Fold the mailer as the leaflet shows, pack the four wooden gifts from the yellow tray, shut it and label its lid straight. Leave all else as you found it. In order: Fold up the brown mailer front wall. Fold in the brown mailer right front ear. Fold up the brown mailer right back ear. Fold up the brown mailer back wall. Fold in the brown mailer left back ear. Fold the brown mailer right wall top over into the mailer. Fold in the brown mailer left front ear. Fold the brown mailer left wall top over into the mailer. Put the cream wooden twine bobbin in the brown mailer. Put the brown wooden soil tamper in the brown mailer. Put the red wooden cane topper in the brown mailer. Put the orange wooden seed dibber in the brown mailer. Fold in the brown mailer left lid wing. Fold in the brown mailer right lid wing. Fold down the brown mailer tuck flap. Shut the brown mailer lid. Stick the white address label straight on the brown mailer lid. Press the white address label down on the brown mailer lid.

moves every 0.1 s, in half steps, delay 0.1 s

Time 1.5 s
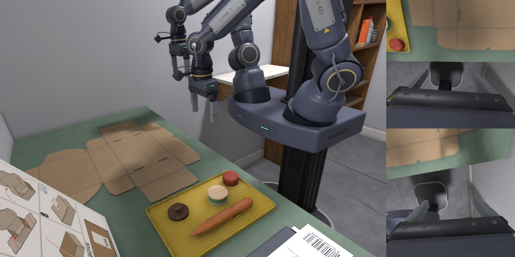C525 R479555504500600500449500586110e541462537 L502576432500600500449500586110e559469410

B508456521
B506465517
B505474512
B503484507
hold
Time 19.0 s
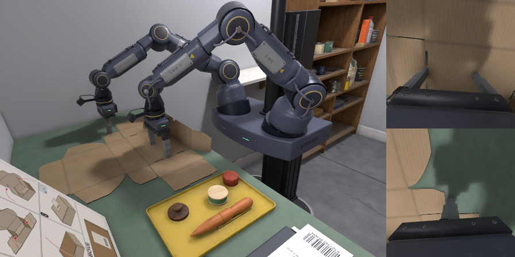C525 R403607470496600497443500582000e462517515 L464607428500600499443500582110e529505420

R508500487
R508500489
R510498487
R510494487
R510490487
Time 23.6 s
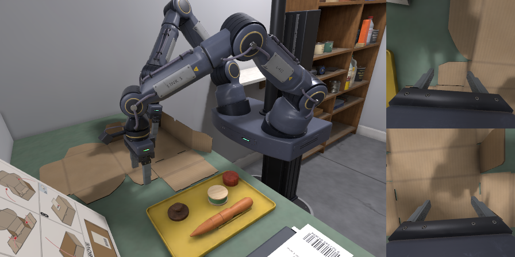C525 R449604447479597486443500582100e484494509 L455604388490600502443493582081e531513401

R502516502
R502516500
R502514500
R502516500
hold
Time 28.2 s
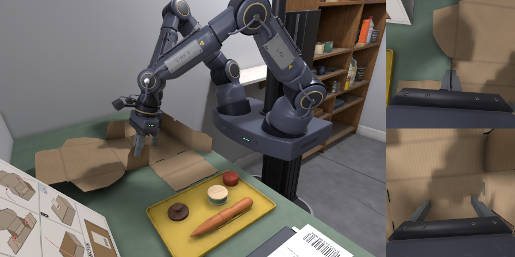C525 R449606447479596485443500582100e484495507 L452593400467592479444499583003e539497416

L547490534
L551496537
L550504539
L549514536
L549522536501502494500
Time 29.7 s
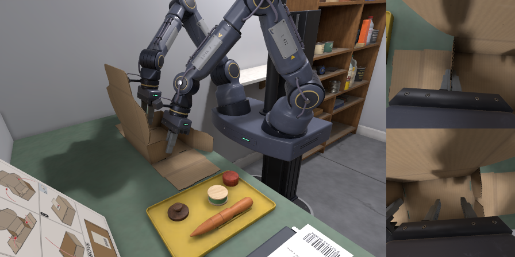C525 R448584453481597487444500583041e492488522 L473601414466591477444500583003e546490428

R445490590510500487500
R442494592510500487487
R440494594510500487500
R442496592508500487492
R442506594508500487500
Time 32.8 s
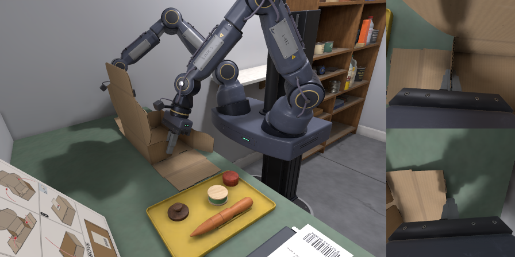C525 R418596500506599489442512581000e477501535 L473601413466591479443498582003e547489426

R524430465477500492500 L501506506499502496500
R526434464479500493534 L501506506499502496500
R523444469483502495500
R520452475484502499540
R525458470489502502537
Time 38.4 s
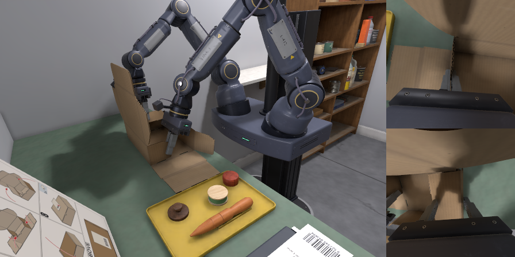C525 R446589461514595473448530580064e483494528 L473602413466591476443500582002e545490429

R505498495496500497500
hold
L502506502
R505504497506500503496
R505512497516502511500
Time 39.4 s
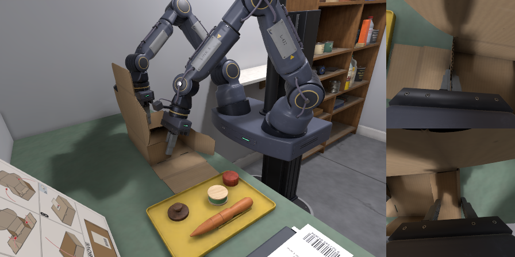C525 R446595462495600494447503585047e486492519 L473602412467591476442501582003e545490429

R499528504501500518500
R501524504496498512500
R501512504497498506500
R500502502
hold
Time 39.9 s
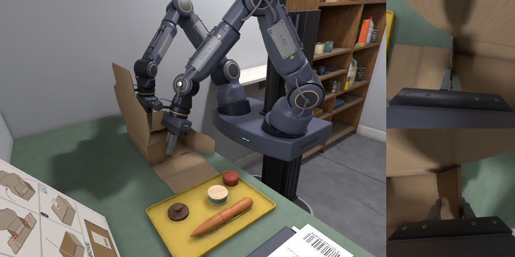C525 R446599463488599492447500585045e487491518 L473602412466591476442501582003e545490429

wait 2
R501512504500502502490
R501526508499502504490
R498530512500500502490
R496524513500500502490
R493518515500500502464
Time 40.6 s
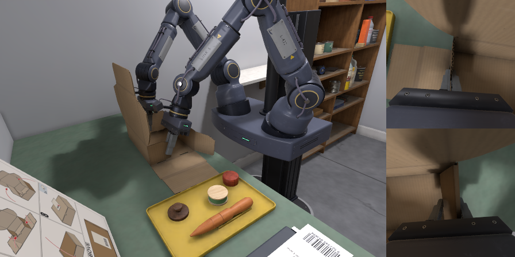C525 R445603464486599491447500585036e485492517 L473602413466591476443500582003e545490429

R493508515497500504500
R494496511494500511500
R494486509489500518500
R497480506486500526500
R500478498486500526500
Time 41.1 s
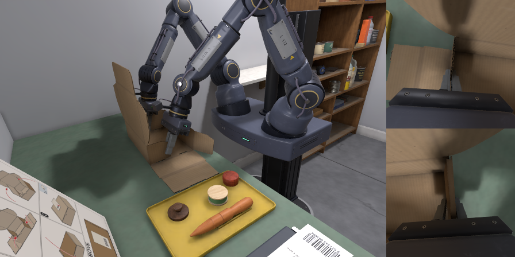C525 R443604467477596486448500585011e489489519 L472602413466591478443499582003e545490427

R503482496489498518500
hold
hold
hold
R501490494493498505500
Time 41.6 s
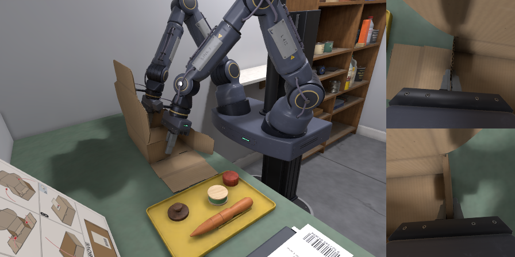C525 R444602468469594483448498585010e492488518 L472601413465591478443498582003e546490428

R499496496490498509506
R496504497488498512500
R498510500486498512500
R498512500490498511500
R500514502
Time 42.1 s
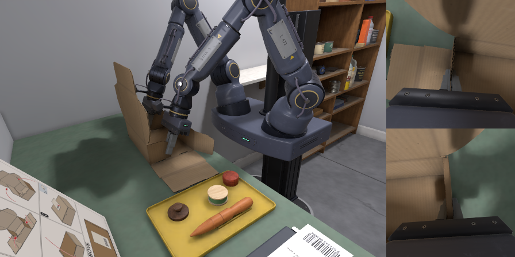C525 R443604468465591479448500586009e493487516 L473602413467591477444500583003e545490428

R502522500
R502528502
R502530502
R500530502
hold
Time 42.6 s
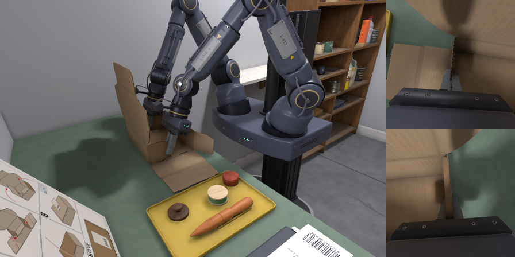C525 R443605468465592480449500586010e492488516 L473602413466591477444500583003e545490428

R500500502500500500500 L500500500500498500500 B500500500
R499500494
hold
R497504506
hold
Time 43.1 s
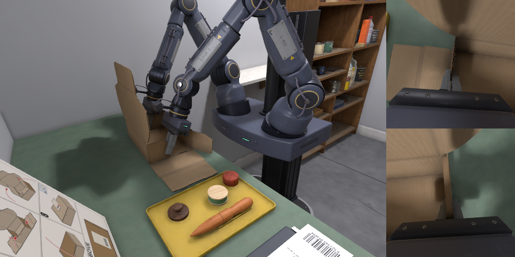C525 R443605469467592480449500586010e491488518 L472602414466591478445500584003e545490428

L503498496500498500509
R497506506
R497510506 L503498496500498500522
L493492507503500496500
L478484523506502489517
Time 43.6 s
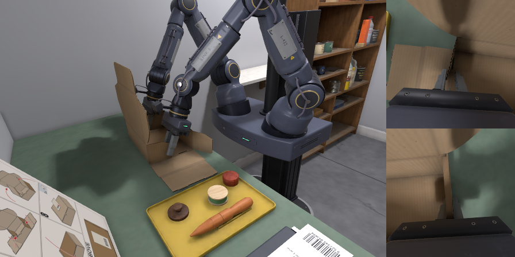C525 R443605469467592480449500586010e491488518 L472602414467592478445500584025e545490427

L464482537506504487500
L456484544506504489500
L447490540505504495500
L436494530
L437482516
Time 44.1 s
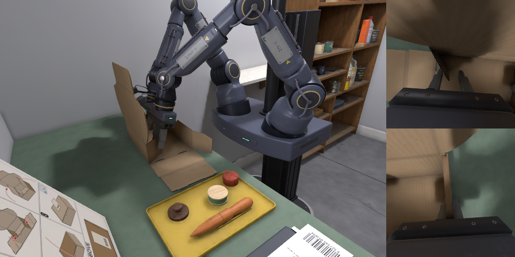C525 R443605469467592480449500586009e491488518 L460599423474595484447500585038e537496426

L447460503
L476432498500500500500
L512416502500500498492
L554432507502500498500
L589468511503500496484
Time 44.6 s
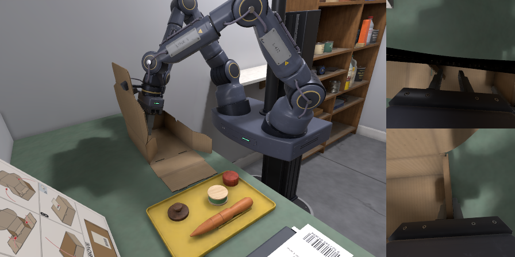C525 R443605469467592480449500586010e491488518 L460583425475596485447500585033e542493425

L611492512503500494500
L613500515503500492488
L615500515506500491500
L613500513506500491494
L615500515503500492500
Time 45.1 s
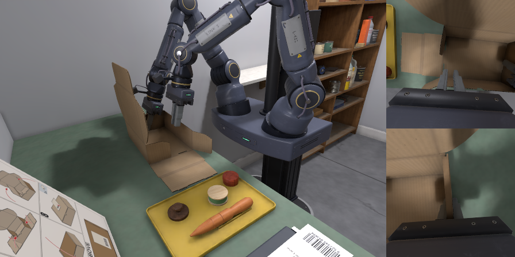C525 R443605469467592480449500586010e491488518 L486582428480597488448500585005e562483422

L613502515503500492495
L601522513503500492500
L581552511503500494500
L550580506
L522596502
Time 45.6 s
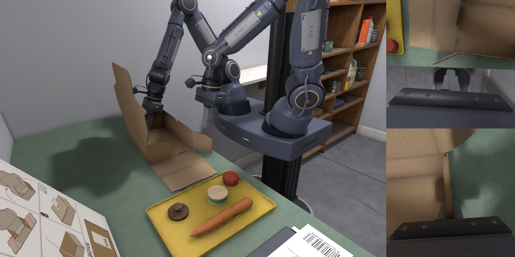C525 R443605469467592480449500586009e491488518 L509592430484598490448500585000e572480421

L505578481500500498500
L501546458
L492516440
L478504436
L461500441
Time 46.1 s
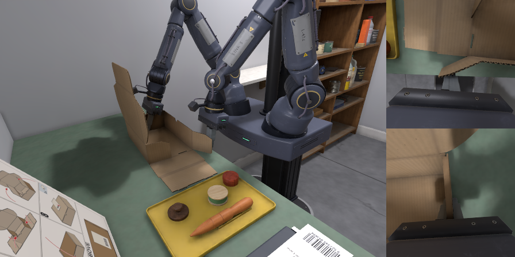C525 R443605469467592480449500586009e491488518 L507603420485598490448501585000e563483418

L450500449
L438498468
L432498483
L430498505
L431498523
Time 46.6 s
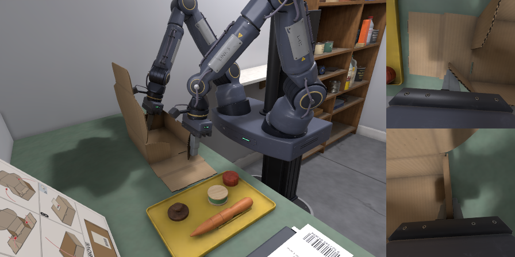C525 R443605469466592480449500586010e491488518 L491603412486599490448501585000e553489414

L441498541
L453500553
L469500566
L484498572
L507496570
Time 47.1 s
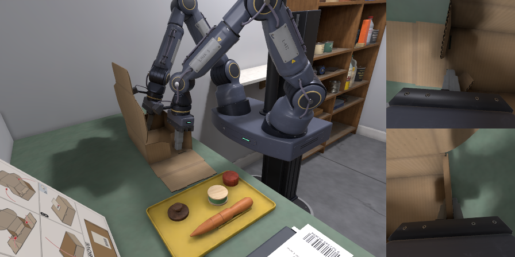C525 R443605469467592480449500586010e491488518 L480603426485598490448501585000e545491422

L521490568
R491506505 L519458546
R479498505 L509420518
R463496504499502504500 L498400488502498498500
R453496500 L496410463503498496500
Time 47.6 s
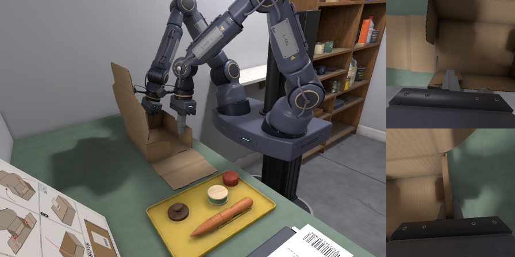C525 R438605470466592480448500585010e490489519 L483587434486599491447501585000e553486425

R447498501500498502500 L493438432505498495500
R449498500 L493474408505498493500
R451500502500496502500 L493494392506496491500
R451500502 L492498387506496489500
R457502501500498502500 L491498391506496489500
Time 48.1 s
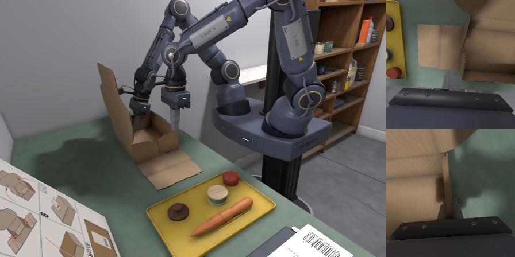C525 R427605470467592479446500584010e482494522 L480581412493600495445500584000e555488414

R464508500 L492500391506498491500
R478508500499498504500 L499514392505498493500
R492508501 L506534402503498492500
R498508502 L514560417
L518578440500498498500
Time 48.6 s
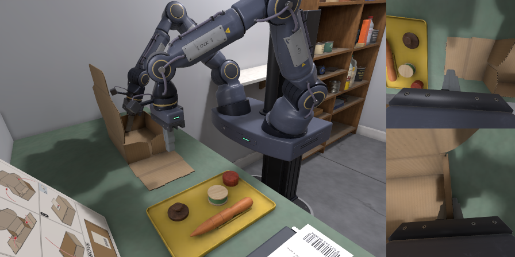C525 R422605470467592479445500583010e480496523 L480588386500600499444501583000e549496403

L523576461
L518560475
L510534486
hold
hold
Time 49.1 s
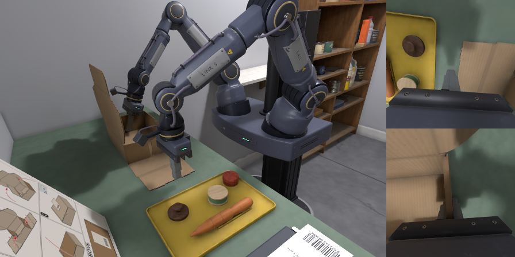C525 R422605470467592479445500583010e480496523 L484601379501600499443501582000e547500398

hold
hold
R498512502496500499500 L499522506502502500500
R498514502492500497500 L496540510502504502500
L494538511
L494516511e493508495
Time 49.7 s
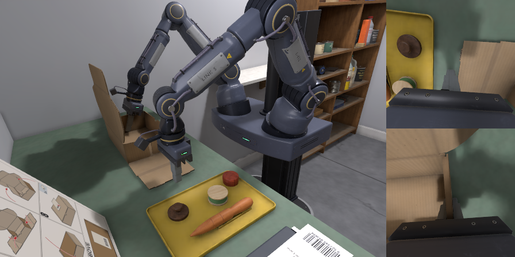C525 R422605470469592476445503583009e479497525 L483606380500600500445500583000e544502397

L494502511
L494500511
L494498511
L497496508
L497490506502500500500
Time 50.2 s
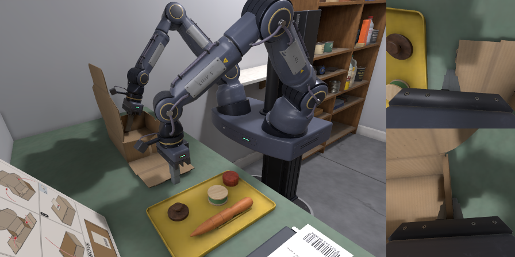C525 R422605470469592476445503583009e479497525 L482607382500600500445500583000e543503397

R500516502 L497480508506502503500
L494464509509502508500
L492448513513500510500
R500516502500500502500 L487438520516500515500
R500514502502500502500 L484432526515500517516
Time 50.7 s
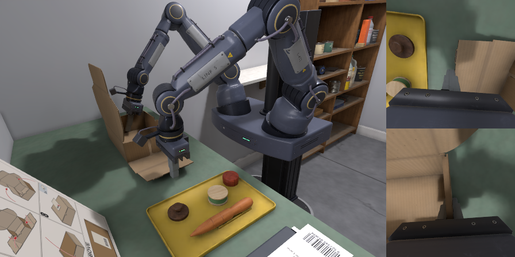C525 R422605470469592476445503583010e479497525 L481600384495600507445492583000e550499396

R500514502503500505500 L478430533515500519500
L476432537515498519534
R500514502501500504500 L480442533512498516500
L483454528506498513540
R500514502500500502500 L481458531500498510538
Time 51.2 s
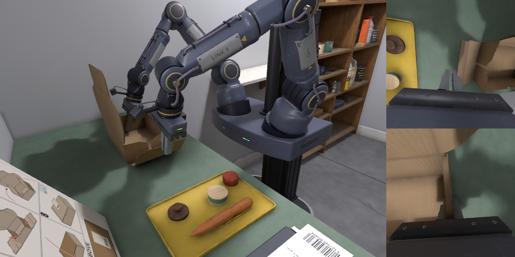C525 R422605470467592479445500583010e480496523 L476583391480596518447474581021e558494396

L477460539499498506540
L475466542498500502527
L473476542500500500526
L473488544502500502500
L473498542504500503500
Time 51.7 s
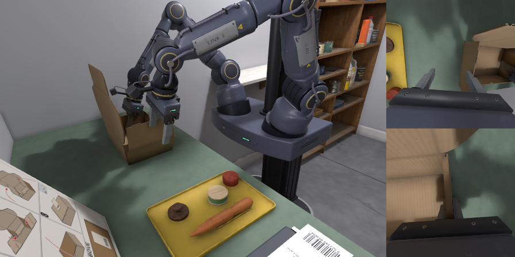C525 R422605470467592479445500583009e479496523 L470575401476596518447472580084e556492401

L472510544506500503500
L471520544510502502500
L473534542516502503500
L473544540523504506500
L479548531527504508500
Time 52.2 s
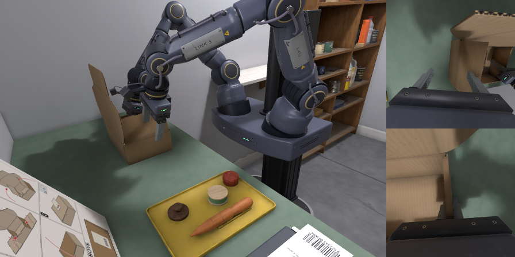C525 R422605470467592479445500583009e479496523 L462580412474593527449463578084e549497399

L482546525529504511481
L480526525521502508500
L477506531
L476498537498500500500
L478498535492500497500
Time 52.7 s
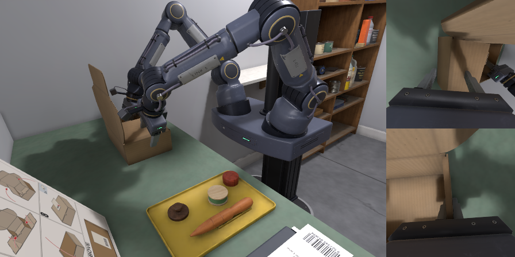C525 R422605470467592479445500583009e479496523 L456587420470585543453447571064e544504395

L486500522
L494500511
hold
hold
L493508503487500492500
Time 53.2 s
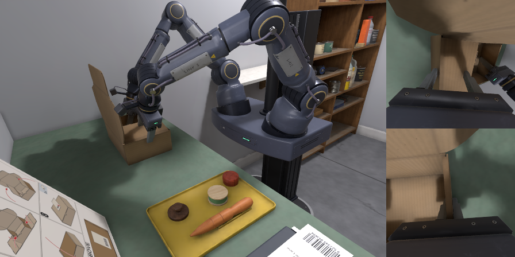C525 R422605470467592479445500583009e479496523 L454586423471587541452450572065e542504398

L488518502474500484496
L488522502467500480500
L493524503467500480491
L498526502466498482500
L500528502468498485488
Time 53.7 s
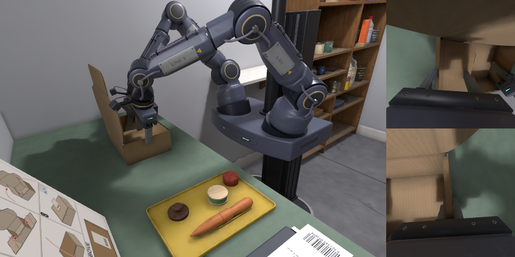C525 R421605470467592479445499584010e479496522 L453590423486597518447477581058e533504412

L502528502469498491500
L502530502472500497494
L504532499479500505500
L504538499487500508488
L507540495494500509500
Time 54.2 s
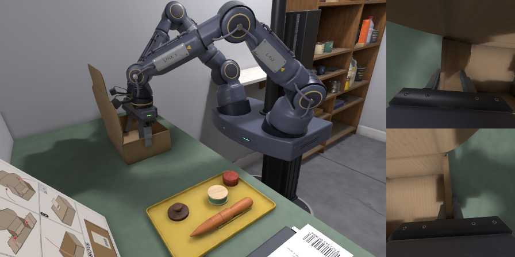C525 R421605470467592479445499584010e479496523 L453596421491599493445501583042e529504423

R504514499 L507540497499500508490
L509540493499500504479
L509534493500500500470
L510530489500500500500
L512530486498500502500
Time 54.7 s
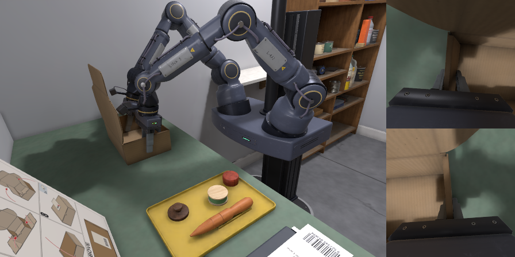C525 R421605470467592479445499584010e479496522 L454601420486599492445499584025e530503422

L515524484491500507500
L515518484486500514500
L515512484481498519500
L515506484479498519500
L513506484482500509500
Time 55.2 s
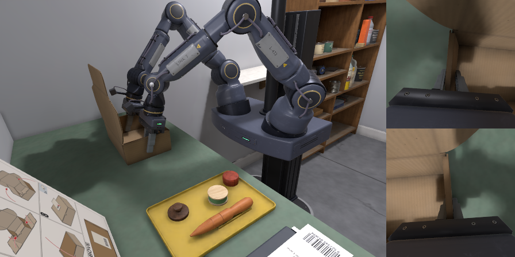C525 R421605470467592479445500584009e479496523 L455601419470594485445496583021e535498427

L510506487
hold
hold
hold
L505514497497500504497
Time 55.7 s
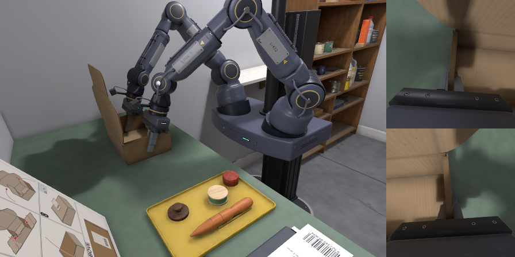C525 R421605470467592479445499584010e479496522 L456601418468593479445500584009e535497430

L502522498494500509500
L504530499495500507500
L504536501497500504507
L506538501
L502528498
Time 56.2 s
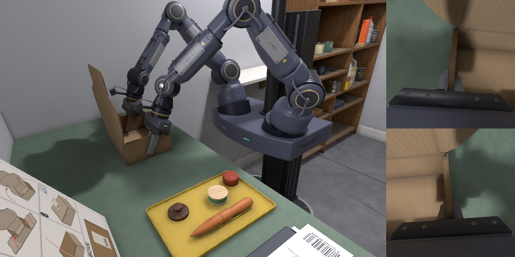C525 R421605470467592479445500584010e479496522 L456604418465591476445500584010e534498434

L502526498
L502526498
hold
hold
hold
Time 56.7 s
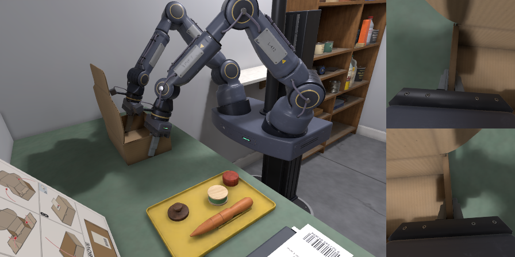C525 R421605470467592479445499584009e479497522 L456605418465591478445500584010e534498433

R502512500 L502510498
R502510500 L502500498498500502514
L500498498
R502508502 L500496498
L500498498
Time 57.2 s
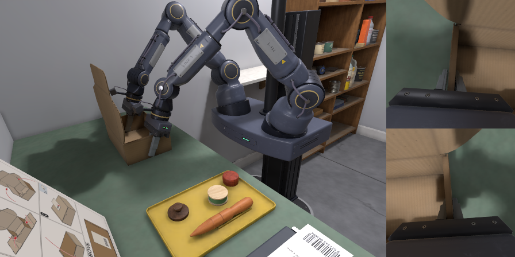C525 R421605470468592479445500584009e479496523 L456604418465591477445500584024e534498433

L502496498500500502503
L502476498500500502500
L500448498498500502504
L500416500
L502400498500500500507
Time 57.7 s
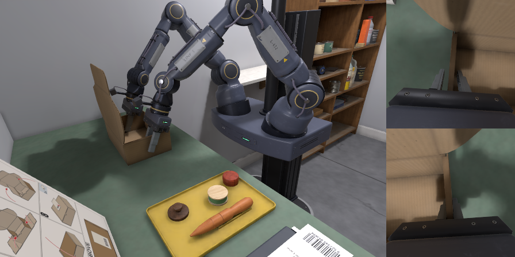C525 R421605470468592479445500584009e479496523 L456592418464590477445500584037e539494432

L512396488502502498500
L522406475503502496508
L543442448505500493500
R504508499 L563484427508500489508
R512504486 L575508413508500487500
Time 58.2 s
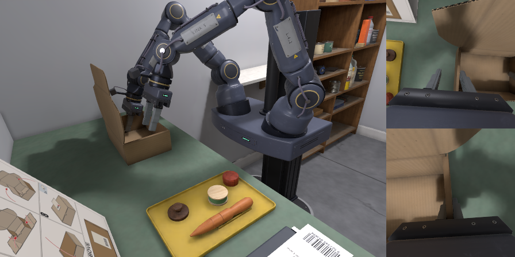C525 R421605470467592479445499584009e479496523 L466577406470593481446499584054e553487422

R523502469 L575510413508500487508
R534502453 L577510413509500485500
R542502444 L577510411509500485508
R542502440498498502500 L577510413508500487500
R542502440 L575508413508500487509
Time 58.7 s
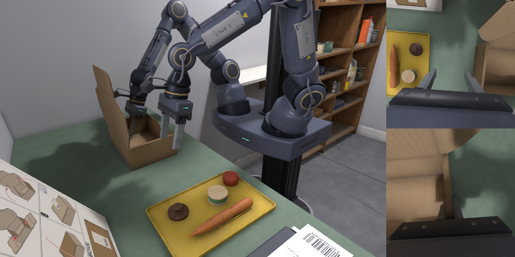C525 R429605458468592479444500583010e482495514 L484579385480597488446500584070e563486409

R542502442 L574508417508500487500
R545502438 L575510415508500487507
R545502438 L575510415508500487500
R542502440500498502500 L570508420506500487504
R539502448 L557506434506498489500
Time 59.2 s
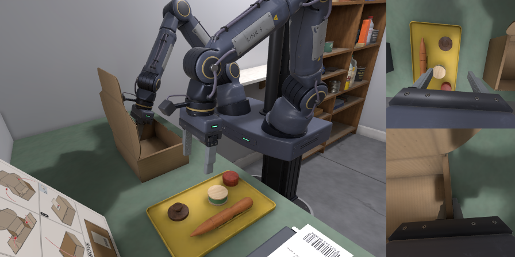C525 R440605441468592479443499582010e486494502 L504582361492600496446500584090e569488400

R533502459498500502515 L542504452503498492500
R520502475498500502500 L524504476503500494500
L509500493
hold
hold
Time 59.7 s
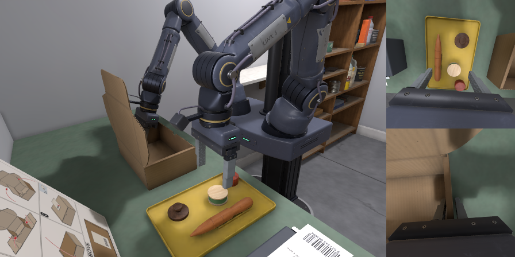C525 R443605437468592478443500582025e487494498 L508582356496600498446500584090e569489397

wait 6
L500500502
hold
hold
hold
L508514513500498498492
L514532525503498496481
L517548531503498494500
